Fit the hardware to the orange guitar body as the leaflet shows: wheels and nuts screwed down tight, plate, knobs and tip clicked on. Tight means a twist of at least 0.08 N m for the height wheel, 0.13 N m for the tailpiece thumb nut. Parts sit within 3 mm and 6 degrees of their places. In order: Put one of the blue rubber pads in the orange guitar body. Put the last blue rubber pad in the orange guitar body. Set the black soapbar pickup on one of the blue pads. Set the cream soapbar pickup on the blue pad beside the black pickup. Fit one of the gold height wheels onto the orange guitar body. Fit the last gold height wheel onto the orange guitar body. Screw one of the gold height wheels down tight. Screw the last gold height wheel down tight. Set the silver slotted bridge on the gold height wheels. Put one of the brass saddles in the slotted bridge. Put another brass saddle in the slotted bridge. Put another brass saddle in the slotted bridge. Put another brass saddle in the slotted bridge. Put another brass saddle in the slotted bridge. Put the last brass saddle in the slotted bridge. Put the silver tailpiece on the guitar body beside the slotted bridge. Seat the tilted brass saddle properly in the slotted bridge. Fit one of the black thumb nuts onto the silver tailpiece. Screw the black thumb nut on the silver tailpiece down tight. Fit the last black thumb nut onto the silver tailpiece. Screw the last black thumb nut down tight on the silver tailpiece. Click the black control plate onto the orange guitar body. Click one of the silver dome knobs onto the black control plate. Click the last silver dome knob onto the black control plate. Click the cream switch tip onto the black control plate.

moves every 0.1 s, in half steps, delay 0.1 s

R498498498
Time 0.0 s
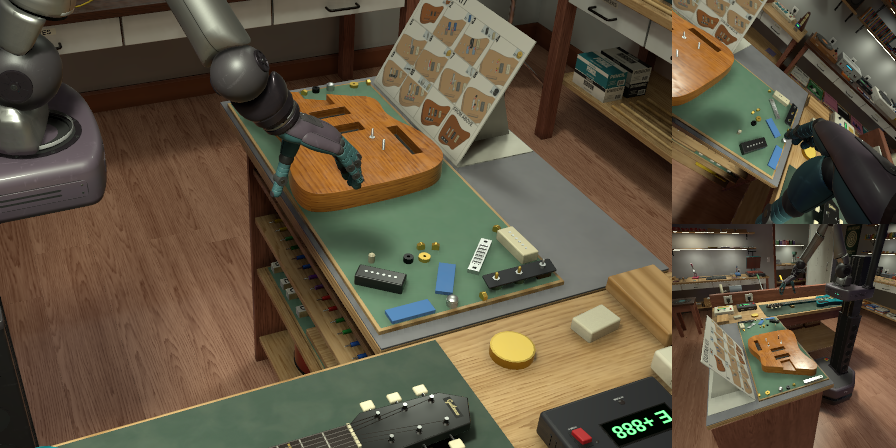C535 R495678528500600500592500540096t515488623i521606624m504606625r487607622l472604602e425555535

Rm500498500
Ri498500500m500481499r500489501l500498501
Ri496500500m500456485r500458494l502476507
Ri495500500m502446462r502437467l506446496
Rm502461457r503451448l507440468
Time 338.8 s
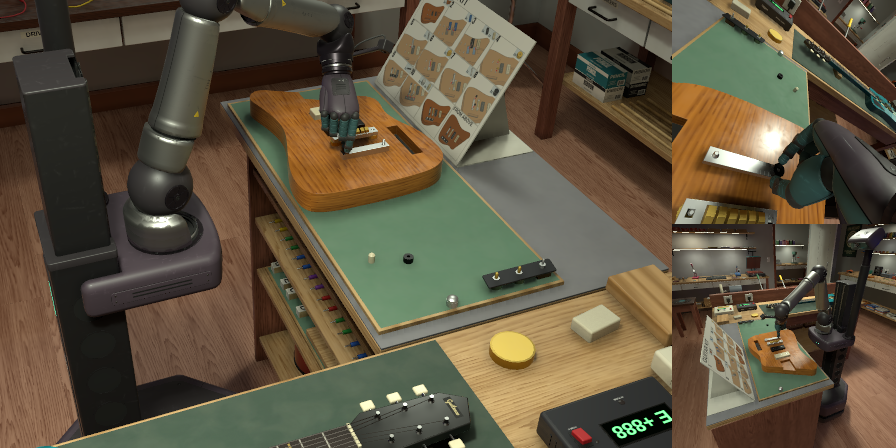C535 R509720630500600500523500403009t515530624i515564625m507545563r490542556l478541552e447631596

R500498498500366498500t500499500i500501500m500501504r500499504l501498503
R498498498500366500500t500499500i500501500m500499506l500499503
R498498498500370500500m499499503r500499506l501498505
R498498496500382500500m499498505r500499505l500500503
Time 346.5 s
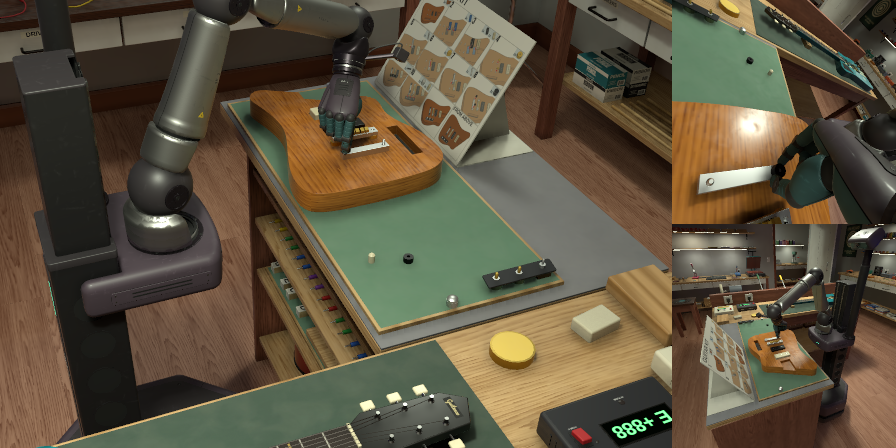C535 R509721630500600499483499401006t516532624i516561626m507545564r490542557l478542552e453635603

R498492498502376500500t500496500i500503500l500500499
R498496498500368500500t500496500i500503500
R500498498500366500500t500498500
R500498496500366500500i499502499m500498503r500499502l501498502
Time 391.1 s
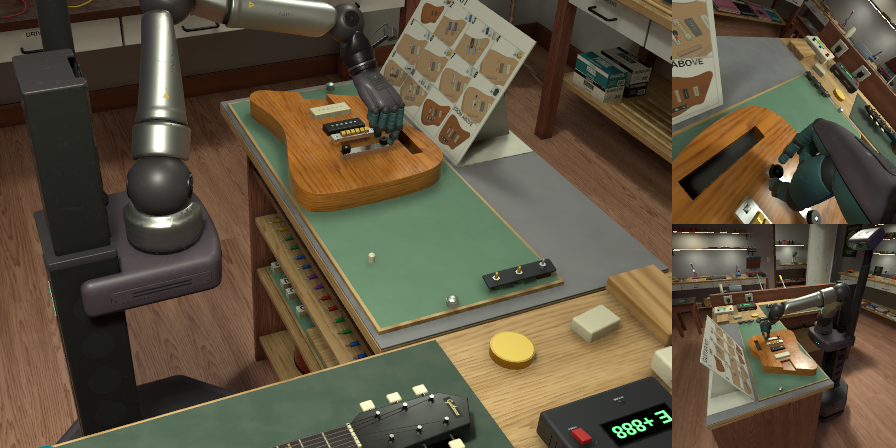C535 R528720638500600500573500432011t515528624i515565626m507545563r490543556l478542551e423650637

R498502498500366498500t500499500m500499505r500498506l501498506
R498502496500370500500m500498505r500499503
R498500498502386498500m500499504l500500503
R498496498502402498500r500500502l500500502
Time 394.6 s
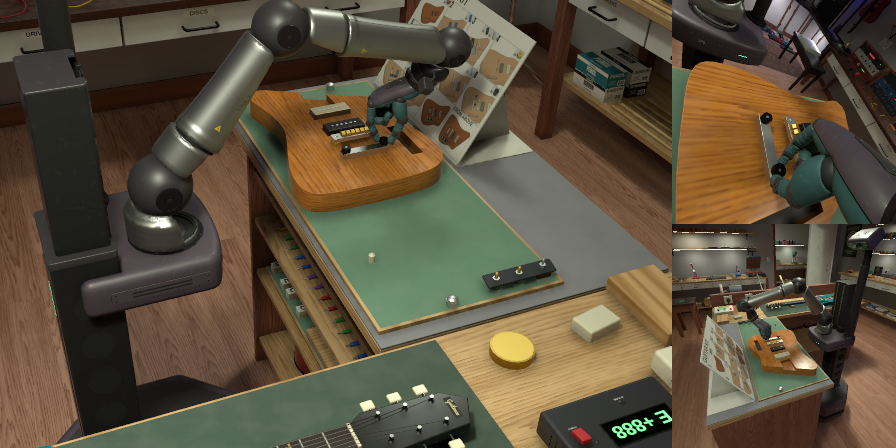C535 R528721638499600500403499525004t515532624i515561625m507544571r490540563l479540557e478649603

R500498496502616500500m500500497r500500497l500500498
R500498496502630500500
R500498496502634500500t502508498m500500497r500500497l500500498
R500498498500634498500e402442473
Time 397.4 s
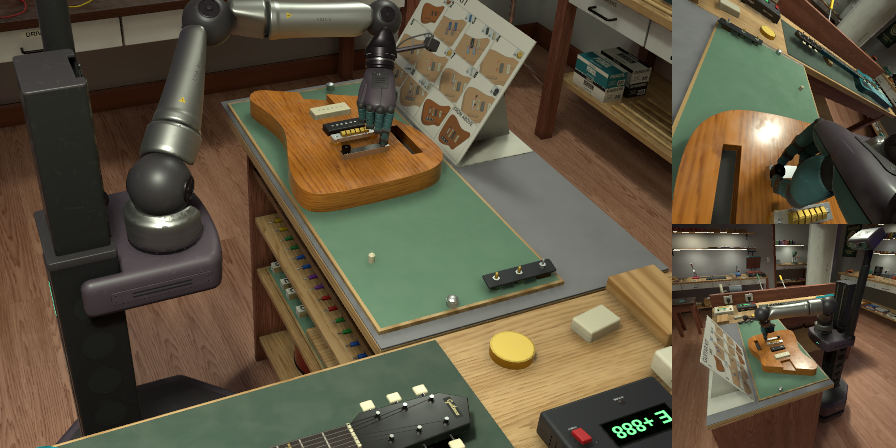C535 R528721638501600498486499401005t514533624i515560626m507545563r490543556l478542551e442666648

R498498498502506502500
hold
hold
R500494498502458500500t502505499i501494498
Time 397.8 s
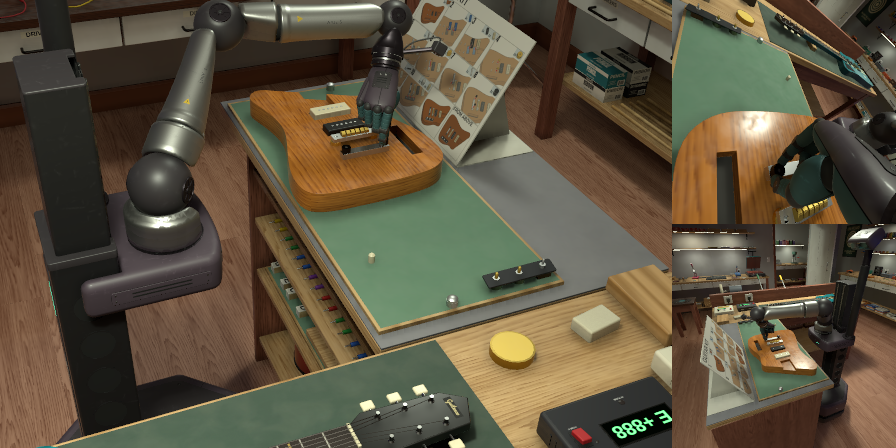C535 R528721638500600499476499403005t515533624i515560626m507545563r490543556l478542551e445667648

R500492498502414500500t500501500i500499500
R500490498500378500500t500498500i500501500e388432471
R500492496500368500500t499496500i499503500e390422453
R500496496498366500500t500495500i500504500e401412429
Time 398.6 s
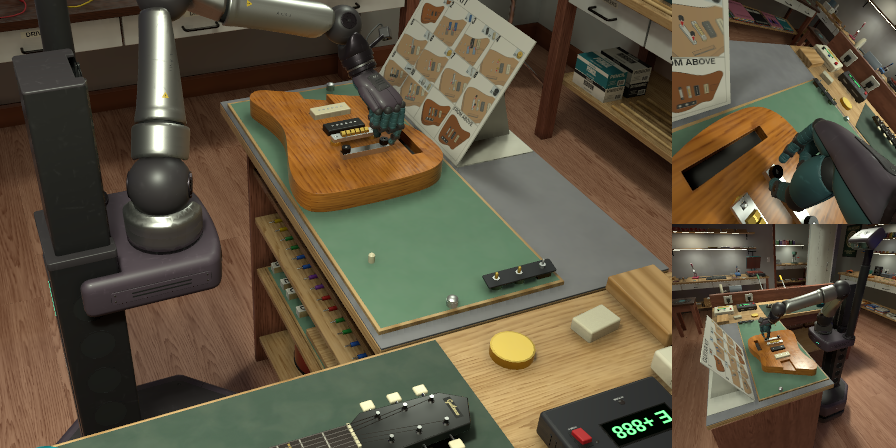C535 R528720638499600500579500439012t515528624i515566626m507544565r490543556l478541551e422645631

R498504498500370500500r500499506l501498504
R500500498502386500500m499500505r500499505l501499503
R500496498502404498500m500500502r500498503
R500494498504416498500m500500502r500500502l500500502
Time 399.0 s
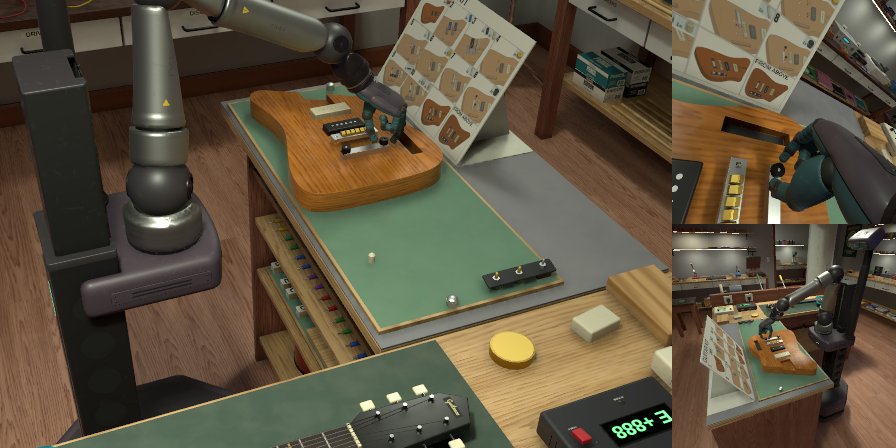C535 R528721638499600499599501510012t515528624i515567625m506543572r490541564l479539557e427630604

R498494498502422498500
R500494496502422498500r500500501
R500494498504424498500l500500501
R500496498504420500500
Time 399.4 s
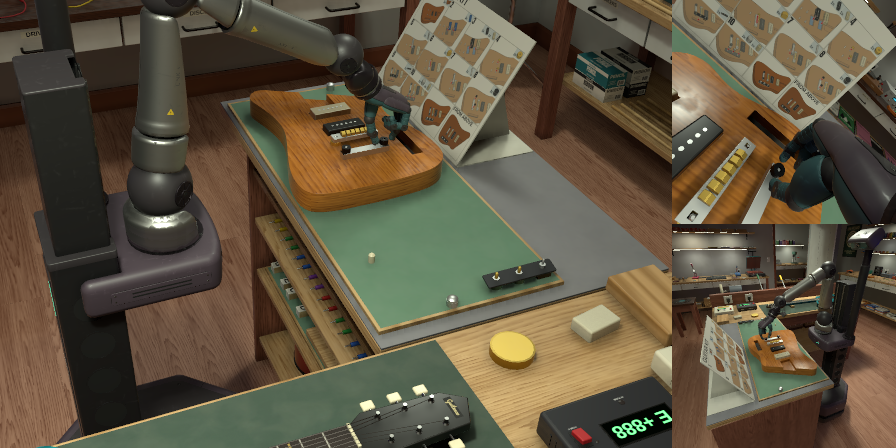C535 R528720638500600499584501555012t515528624i515567625m506543574r490540566l478539559e434627591

R500498500504406502500
R500498500502388502500e579520519
R502498500502374500500
R500498498504366500500
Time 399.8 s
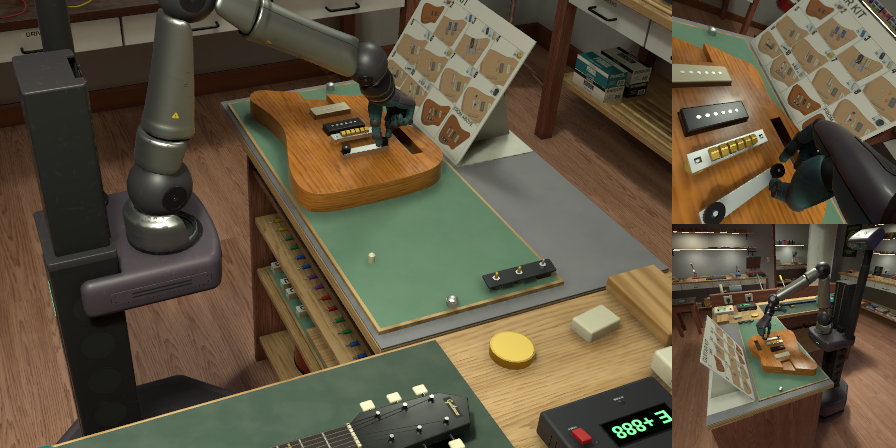C535 R528720638500600499545501589012t515528624i515567625m506543574r490540566l478539559e443629590

R500498498504366502500
R500498496502366504500
R500500496500366504500
R498504496500366502500e597566537
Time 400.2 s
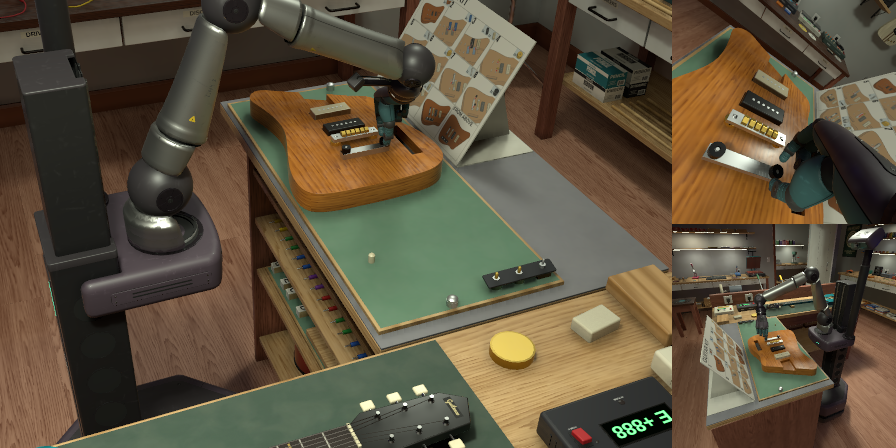C535 R528720638501600501469500595012t515528624i515567625m506543574r490540566l478539559e461635595

R498506496500366502500
R498506498498370502500
R498502498498404502500
hold
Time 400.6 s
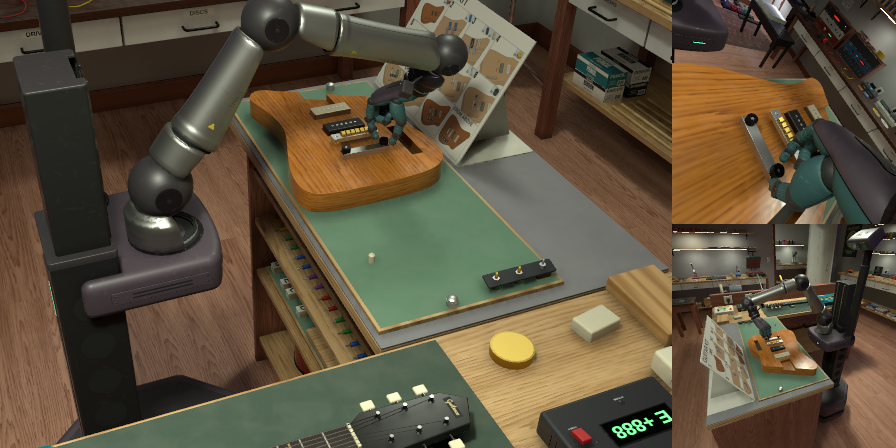C535 R528720638500600501411499546012t515528624i515567625m506543574r490540566l478539559e475646601

R500500496
R500500496498496500500
hold
hold
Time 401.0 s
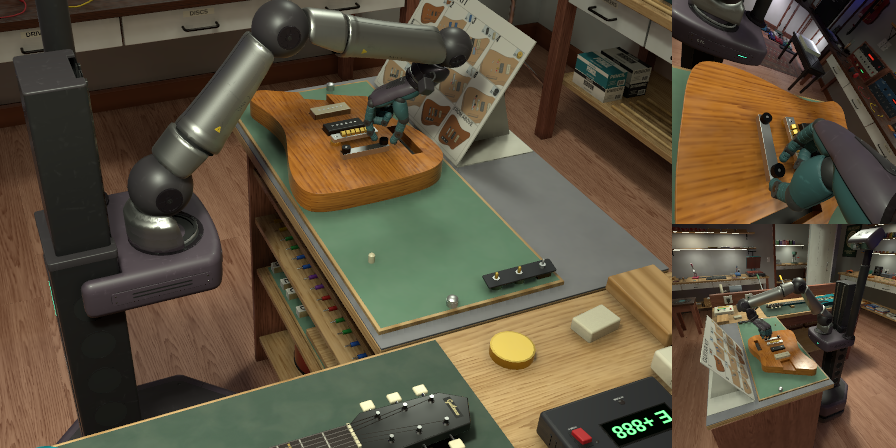C535 R528721638499600500403499525012t515528624i515567625m506543574r490540566l478539559e478649603

Rt500504500i501491500
hold
Rt500504500i500495500
Rt500503500i500501499
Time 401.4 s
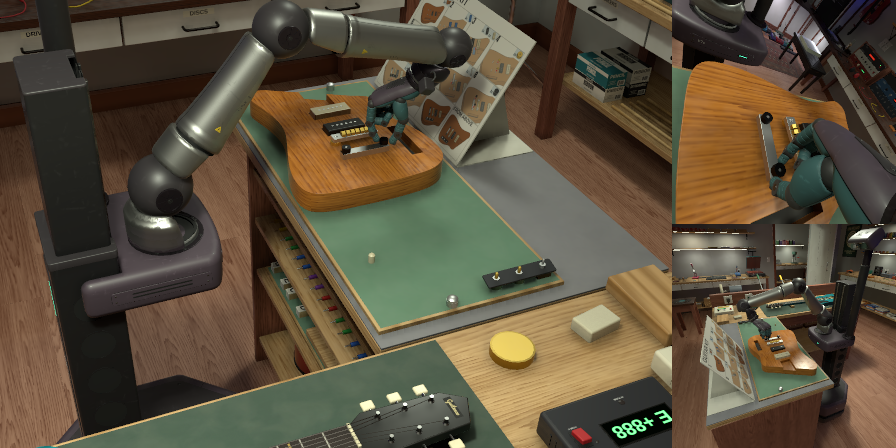C535 R528721638499600500403499524007t515530624i516562626m506543574r490540566l478539559e478649603

Rt500501500i500497499
Rt500504499i501492498m500500499r500500499l501501499
Rt500507498i501488498m500500497r500500497l501501497
Rm500500497
R500498498500520500500m500500497r500500497l501500497
R500498496500560500500m500500497r500500497l501501498
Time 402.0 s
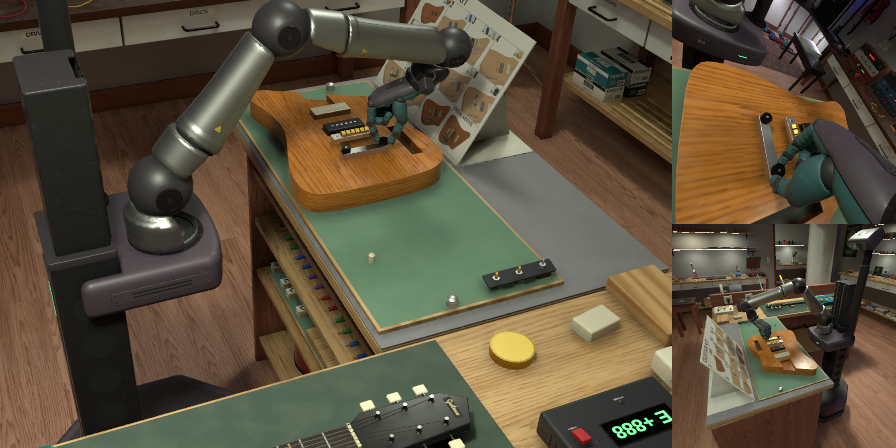C535 R528721638499600500403499524005t515532624i515561626m506543571r490540564l479539557e478649603

R500500496500600500500t500507498m500500497l500501498e456456473
R500498496500624498500m500500497r500500497l500500498
R500498498500632498500t502507498m500500497l500500498
R500498496500636498500m500500497r500501497l500501498
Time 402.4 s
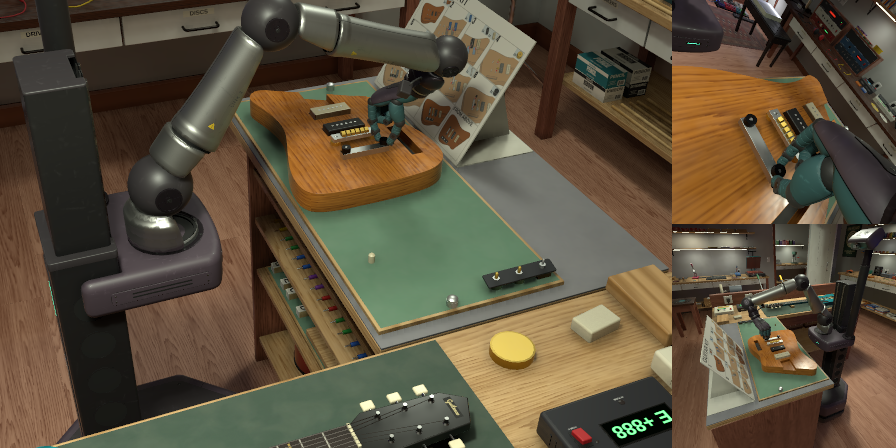C535 R528721638499600500424499565004t514532624i515560626m506543568r490540560l479540554e472643599

R500498496502636498500
R500498496502636498500i501492497m500501497r500501498l500501498
R500498496502634498500
R499500494500634498500
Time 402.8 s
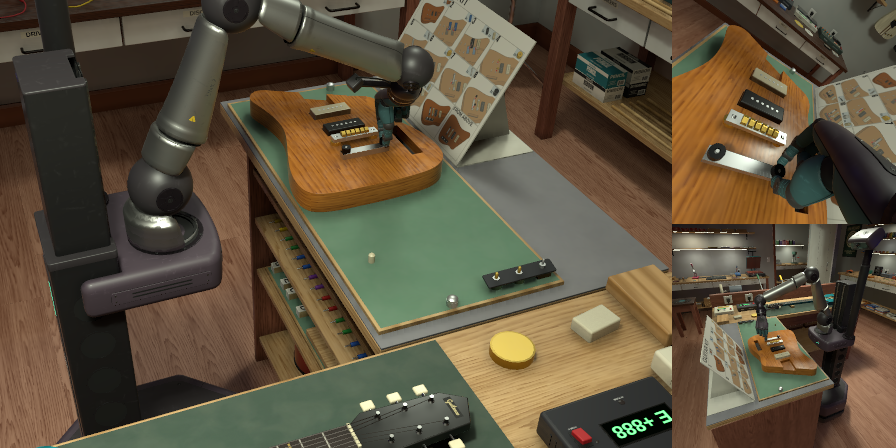C535 R528721638500600500492500600005t514532624i516559626m506544564r490541557l478541552e456633594

R497498494500626498500m500501499r500501499
R498498496500610498500
R498498496500592498500
R498498496500580498500r499502499e451496514
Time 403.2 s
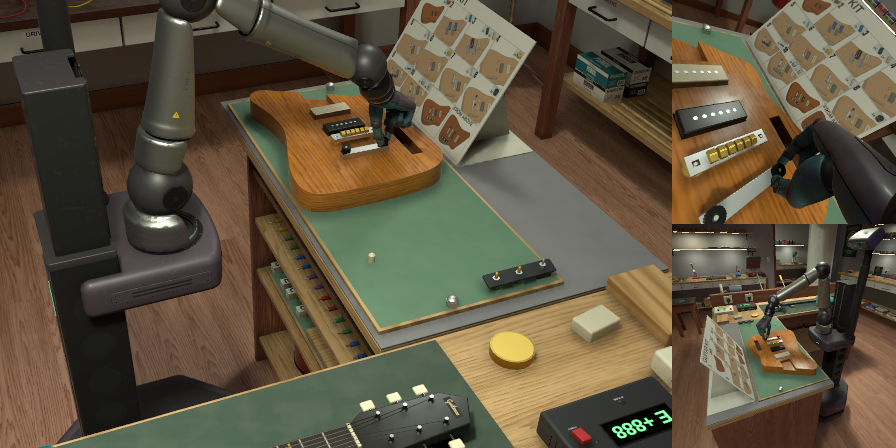C535 R528721638499600500561500579005t514533624i515561626m506545563r490542556l478541551e440628590

R498498496500576498500
R498500498500574498500
R498500498498574498500
R498500498498580498500
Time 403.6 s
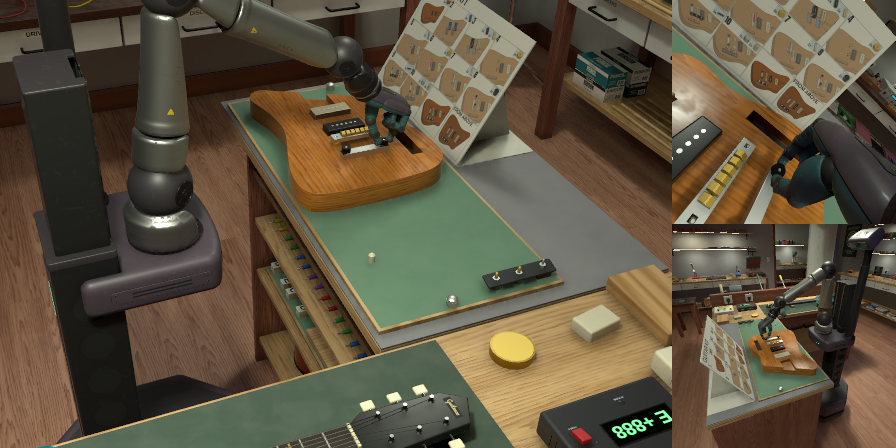C535 R528721638500600501590500543005t515533624i515560626m506545562r489543556l478542551e433628593

R498498498498596498500e446536621
R498496498498610498500
R498494498498624498500
R498494498498630498500
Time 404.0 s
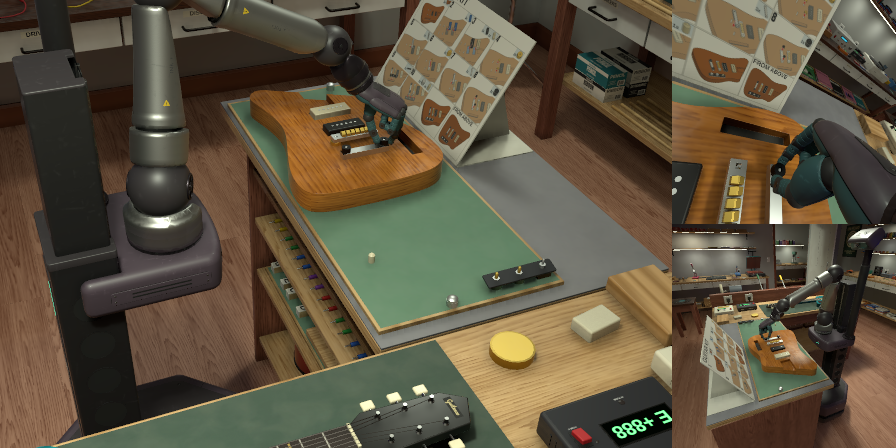C535 R528721638500600501600500492005t515533624i515560626m507545562r489543556l478542551e425632610

R498496500498632498500
R498496500498634498500
R498498500498634500500
R498498500498634500500
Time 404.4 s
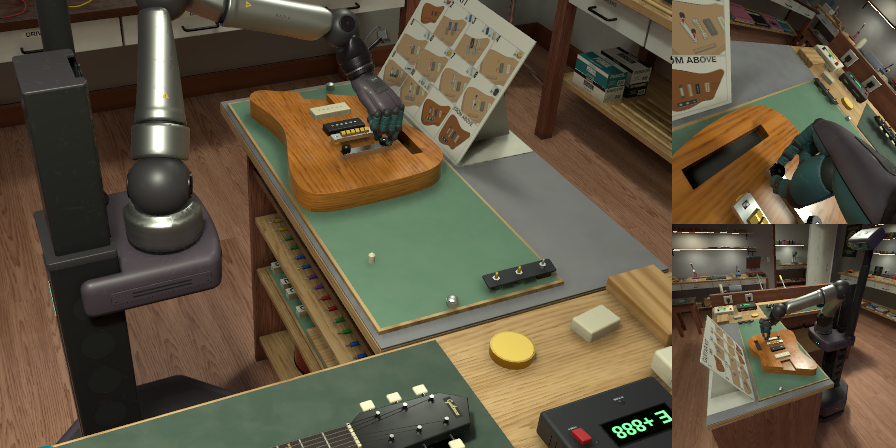C535 R528721638501600500566499425005t515532624i516560626m507545562r489543556l478542551e423649636

R500498500500632502500
R500498500500622502500
R500498498500586502500
hold
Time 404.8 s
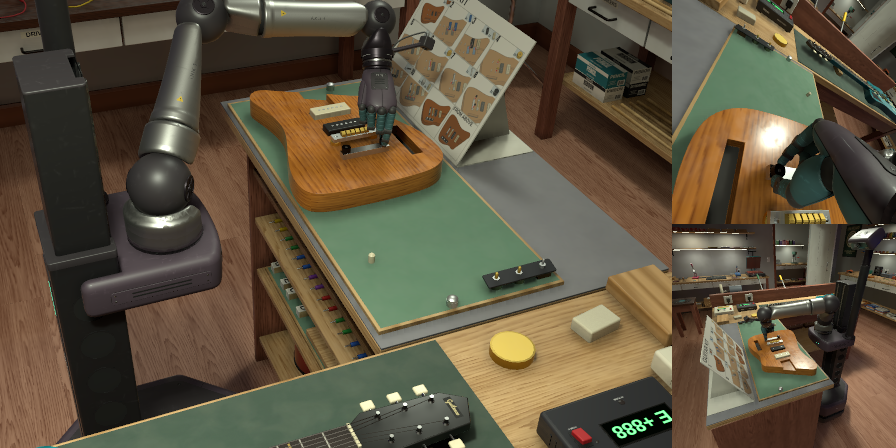C535 R528721638501600499495499400005t514533624i515560626m507545562r489543556l478542551e440664647

hold
hold
hold
R498494498502456500500t502505499i501494498
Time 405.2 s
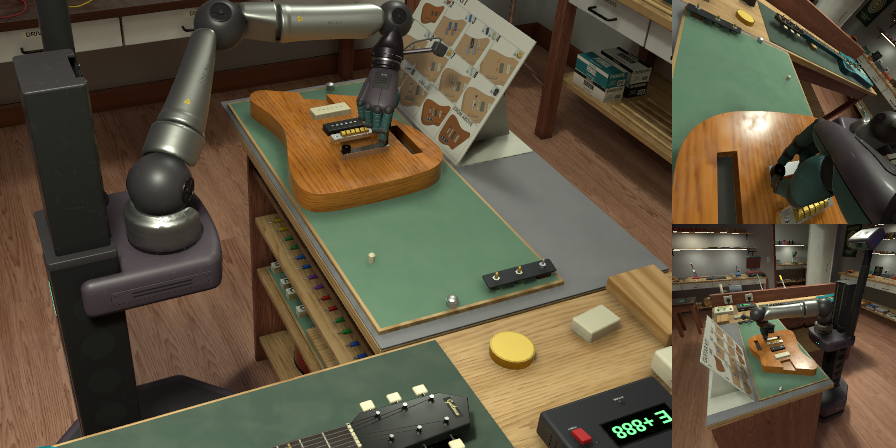C535 R528721638500600498476498403005t514532624i515560626m507545562r489543556l478542551e446667648

R498490498502414500500t500501500i500498500e418456488
R498488498500378500500t500499500i500501500e388432471
R500492496500368500500t499496500i500503500e389420451
R500496496498364500500t500495500i500503499
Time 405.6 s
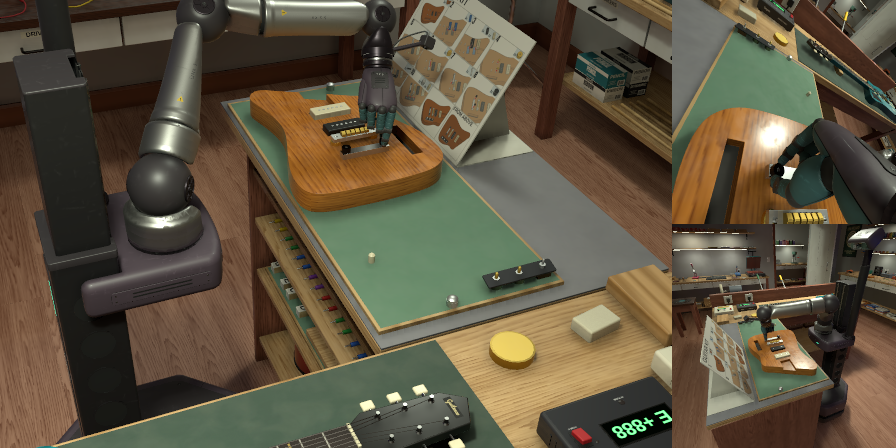C535 R528720638500600500513500401007t515532624i515562626m507545562r489543556l478542551e435661646

R500500496500364500500t500498500
R498500498500364498500t500499500i499503500m500499505r500498504l500499504
R498500498500366498500m500499504r500499503l500499503
R498502498500368498500t500499500i500501500m500499507r500498506l501498506
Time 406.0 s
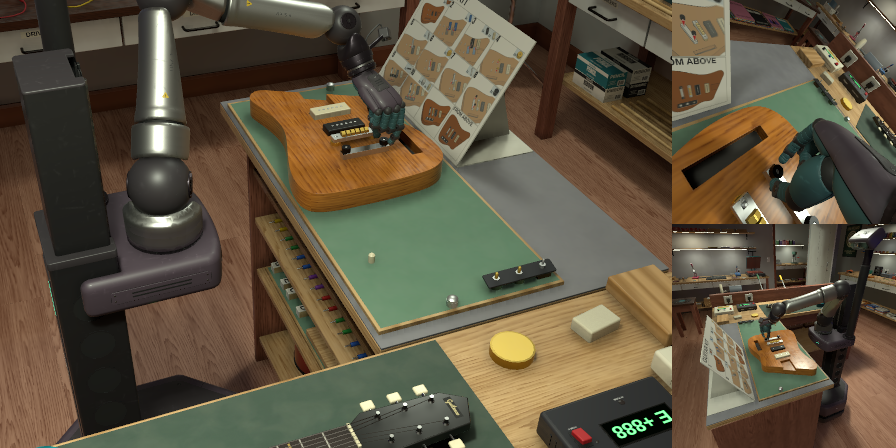C535 R528720638500600500580500439012t515528624i515566625m507545564r489543557l478541552e422644631

R498502498500372500500m500500503r500499504l501500503
R500500498502386500500m500500502r500500504l500500503
R500496498502402498500m500500502r500500502l500500502
R500494498502414498500r500500502
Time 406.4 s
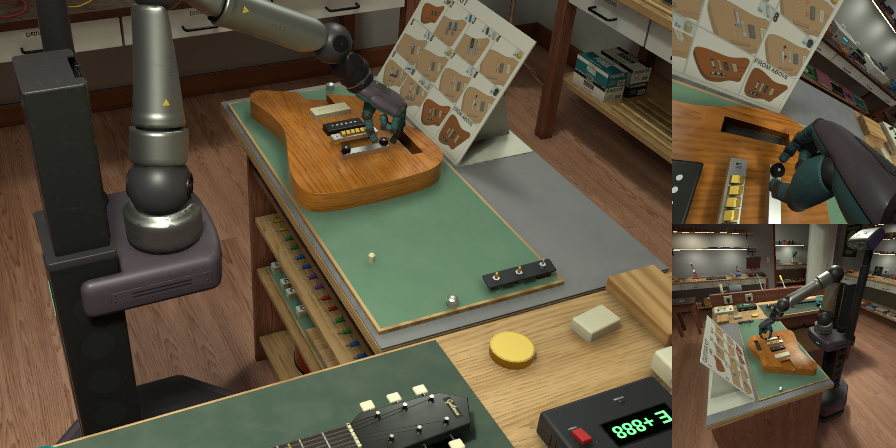C535 R528721638499600499600501509013t514528624i515567625m507544569r490541563l478540557e427630604

R498494498502420498500m500500502r500500502l501500501
R500494496502422498500m500500502r500500502l501500501
R500494498504422498500m500500502r500499501
R500496498504420500500m499500502l500499501
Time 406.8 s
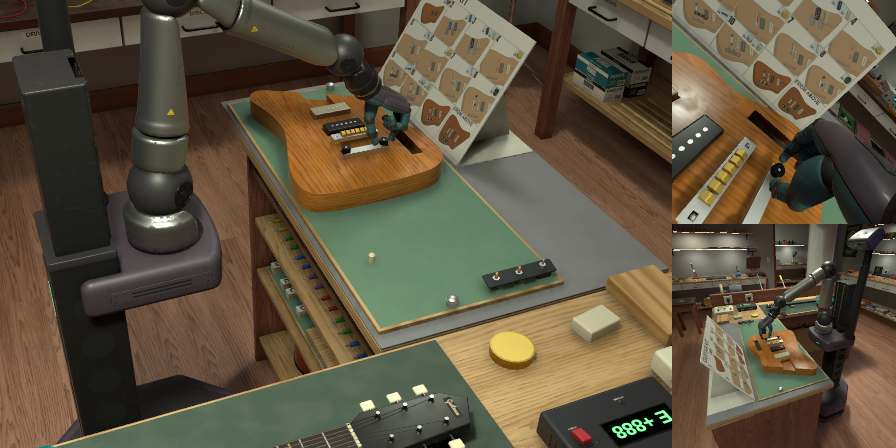C535 R528720638500600499584501554013t514527624i515567625m507544571r490541565l479540559e434627591

R500498500504406500500m499500502
R502498500502388500500e577520517
R502496500504374500500m500500501
R500496498502366502500
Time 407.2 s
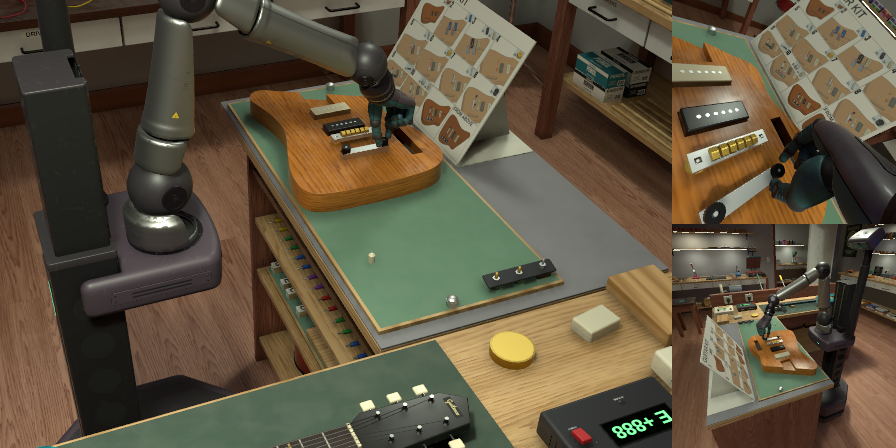C535 R528720638500600499545501589012t514527624i515567625m506543574r490540566l478539560e443629590

R500498498502366502500
R500500496502366504500
R498502496502366504500
R498504496500366504500e597564537
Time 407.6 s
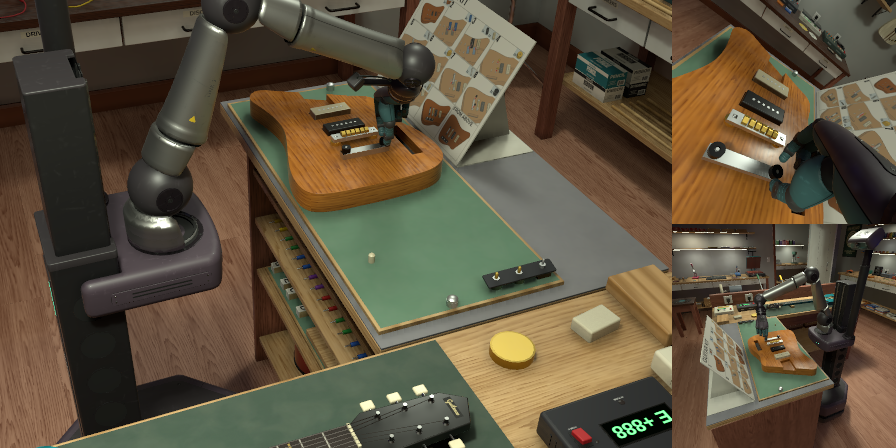C535 R528720638501600500469500595012t514527624i515567625m506543574r490540566l478539560e461635595

R498504496500366502500
R500504498498370502500
R500504498498404502500
hold
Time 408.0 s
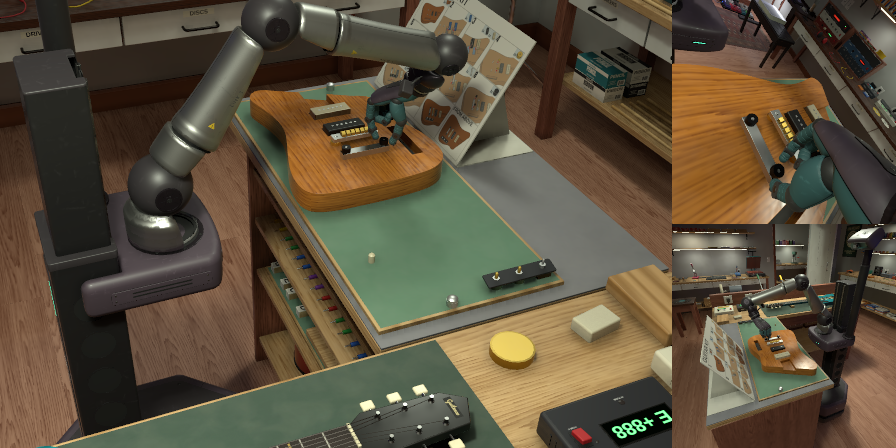C535 R528720638500600501411499546012t514527624i515567625m506543574r490540566l478539560e475645600

R498500496
R498498496500496500500
hold
hold
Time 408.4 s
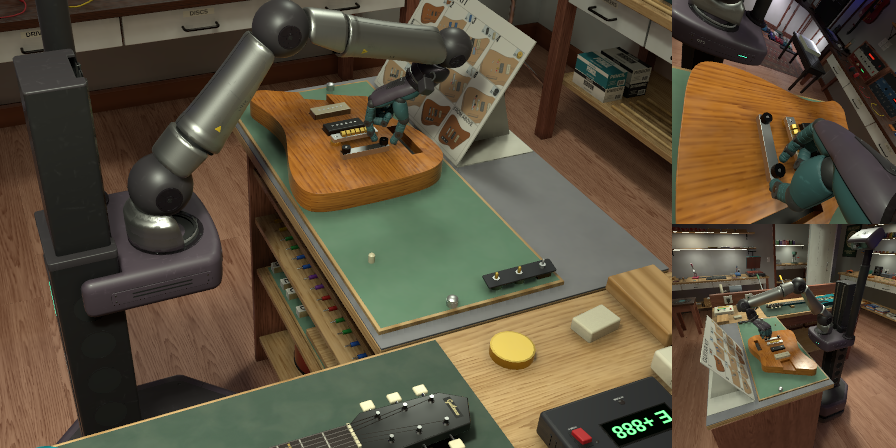C535 R528721638499600500403499525012t514527624i515567625m506543574r490540566l478539560e478649603

hold
Rt500504500i500495500
hold
Rt500504500i500494500
Rt500503500i500494500
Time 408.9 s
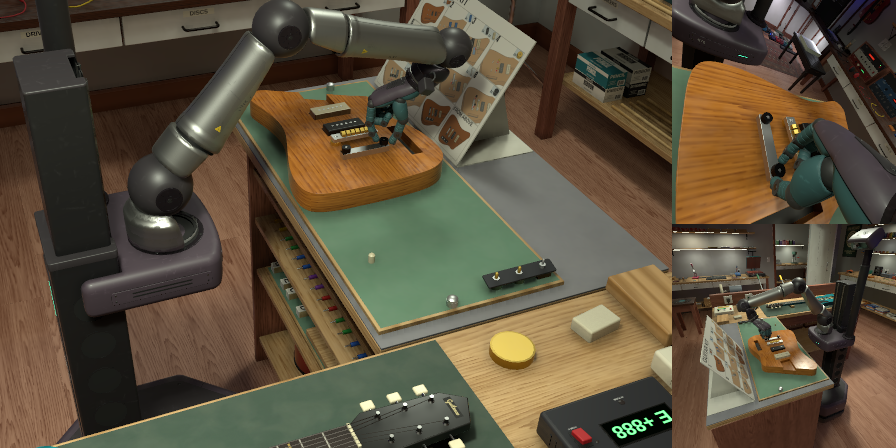C535 R528721638499600500403499525007t515531624i515563626m506543574r490540566l478539560e478649603

Rt500503500i500499499
Rt501502500i501496499
Rt501506498i501492497m500500498r500500498l501501498
Rt501507497i502490497m500500497r500500497
R500500498500520500500t501508498i502489497m500500497l501501497
R500500498500560500500m500500497r500500497
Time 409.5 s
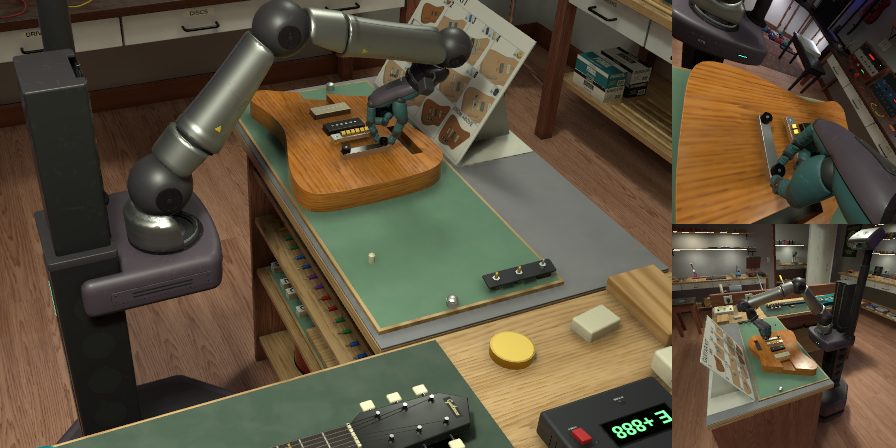C535 R528721638499600500403499525005t515532624i516561625m506544572r490540563l479540558e478649603

R500498496500600500500i501491497m500500497r500500497l501500498e456460473
R500498496500624500500m500500497l500500498
R500498496500632500500m500500497r500501497l500500498
R500498498500634498500
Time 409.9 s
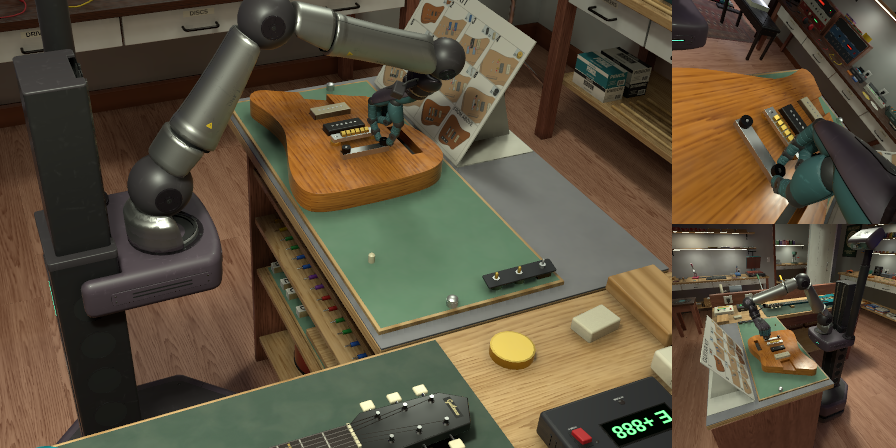C535 R528721638499600500431499572004t514532624i516560625m506544568r490540561l479540555e472643599

R500498496500636498500m500500497r500501497l500501498
R500498496500636498500
R500498496502636498500i501492498m500500497r500501498l500501498
R498498496500634498500
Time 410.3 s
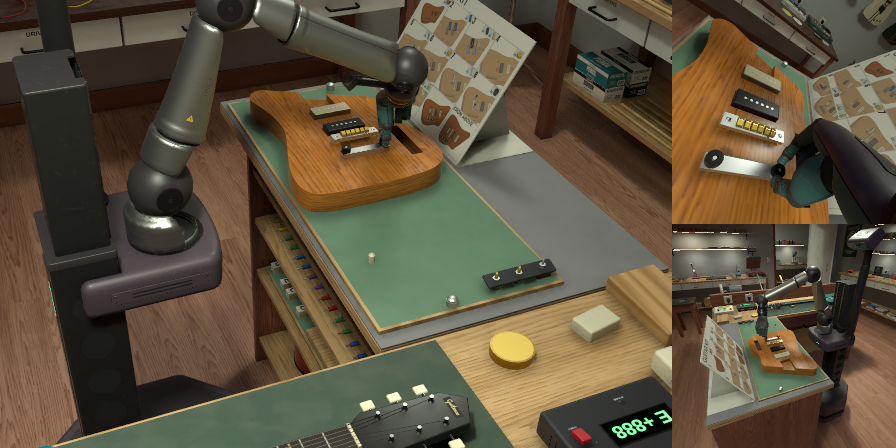C535 R528721638499600500502500600005t514532624i516560625m506544565r490541557l478541553e456633593

R498498496500626498500
R498500496500606498500t503508498m500501499r500501499l500501499
R498500496500590498500
R498500496500580498500e452494516
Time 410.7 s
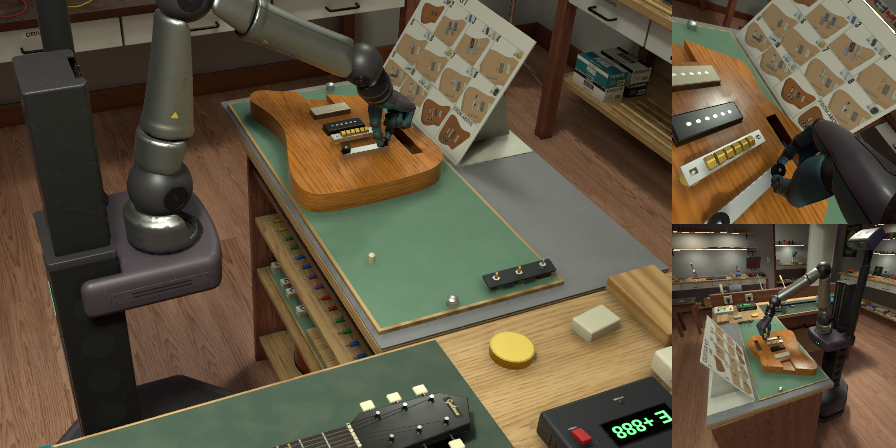C535 R528721638499600500567500574005t514533624i516561626m506545563r490542556l478542551e440628590

R498500498500576498500
R498500498498574498500
R498500500498574498500
R498500498498580498500
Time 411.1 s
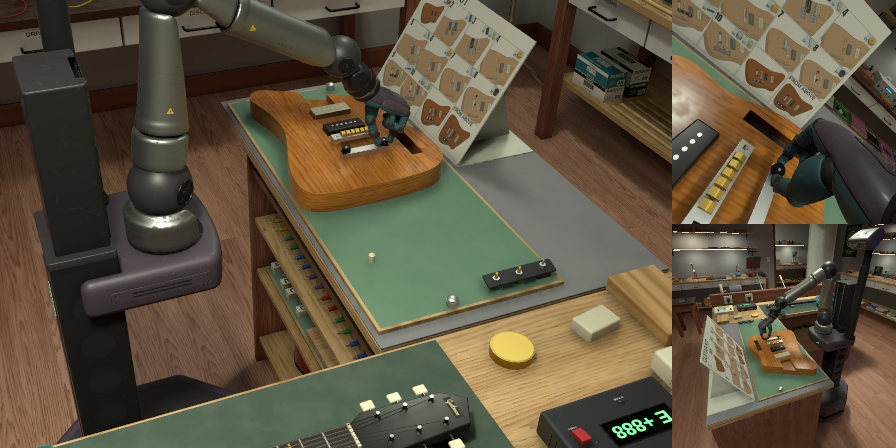C535 R528721638500600501593500538005t515533624i516561626m506545563r490543556l478542551e433628593

R498498498498594498500
R500496498498610498500
R500496498496622498500e454582673
R500496500496630498500
